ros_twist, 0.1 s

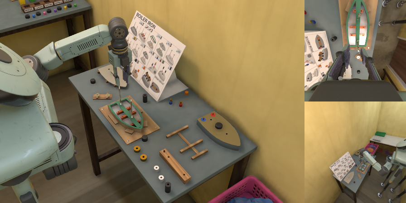R 613 243 183, 0 1 -100, -100 0 0, 30. Base. Camera 122 -726 1023, 41 62 -67, 83 -55 0

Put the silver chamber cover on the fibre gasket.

twist: {linear: {x: 0.086, y: 0.256, z: -0.061}, angular: {x: 0.00, y: 0.00, z: 0.00}}
gripper: {position: 0.030}
cmd_vel: {linear: {x: 0.000, y: 0.000}, angular: {z: 0.00}}
